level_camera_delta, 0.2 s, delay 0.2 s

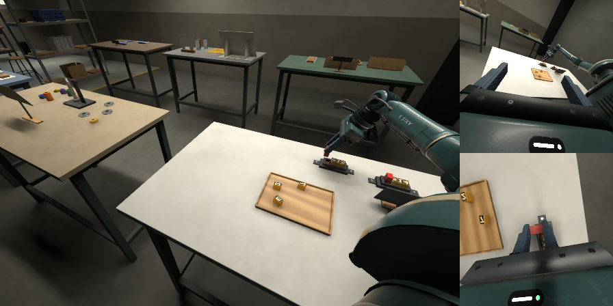R 358 413 562, -40 90 18, 43 1 90, 24. L -317 185 139, 70 7 71, 71 -21 -68, 110. Base. Head -25 38. Camera 504, 0 61 79, 100 0 0

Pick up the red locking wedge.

R518512504500501499489 L500500500
